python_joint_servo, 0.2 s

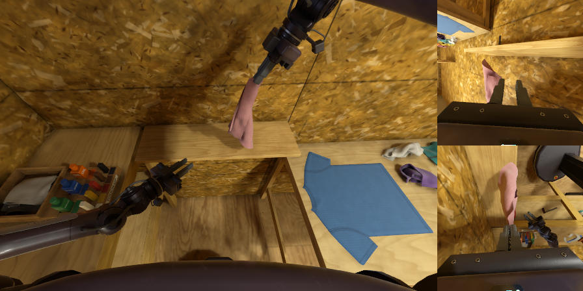R joints 125 24 -122 64 -67 58 -139, 603 -115 1358, -3 47 -88, -99 -12 -3, 2. L joints 30 67 -86 114 29 0 -129, 477 120 1084, 75 -63 -21, 65 76 0, 22. Torso joints 931. Base. Head 0 52. Camera 132 1 1636, 62 0 -79, 0 -100 0
right.servo_j([2.180, 0.421, -2.122, 1.123, -1.167, 1.012, -2.420])
right.gripper.move(0.002)
left.servo_j([0.526, 1.169, -1.496, 1.994, 0.503, 0.006, -2.257])
left.gripper.move(0.022)
torso.move(0.931)
base.move(0.000, 0.000, 0.000)
head.move(0.000, 0.900)

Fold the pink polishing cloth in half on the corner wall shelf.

right.servo_j([2.180, 0.420, -2.123, 1.122, -1.168, 1.014, -2.421])
right.gripper.move(0.000)
head.move(-0.001, 0.900)
